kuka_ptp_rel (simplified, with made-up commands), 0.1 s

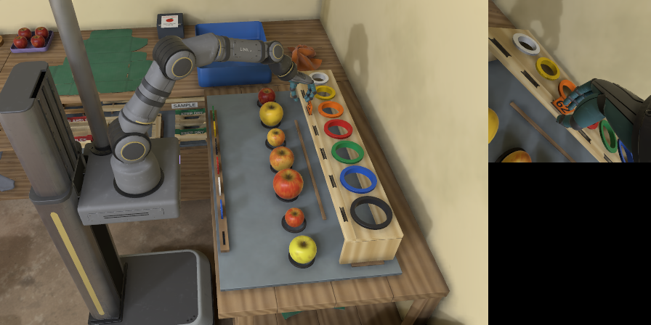R joints -16 28 12 84 -35 35 45, 584 210 179, 4 0 -100, 100 5 4, 21, tips 13 23 105, 18 56 105, 4 56 105. Torso joints 512. Base. Camera 279 -925 1028, 7 71 -70, 99 -10 0

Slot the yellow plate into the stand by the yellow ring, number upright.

PTP_REL {A1 -2.12, A2 -3.44, A3 -0.69, A4 5.40, A5 -1.95, A6 -0.96, A7 4.04}
GRIP(21.1)
